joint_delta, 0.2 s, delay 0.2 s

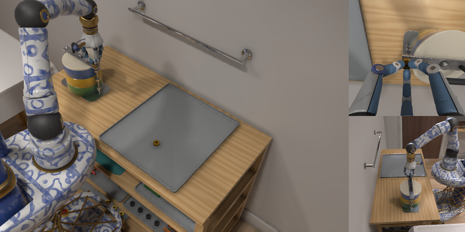R joints -52 24 -30 98 14 61 -48, 463 223 206, 1 1 -100, 41 91 1, 12, tips 0 -14 146, 12 5 146, -13 7 147. Torso joints 464. Base. Camera -299 -773 1121, 57 41 -71, 63 -78 5

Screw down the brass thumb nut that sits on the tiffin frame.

R416530384499562513981499t500500500i500505502m503499500 B500500500
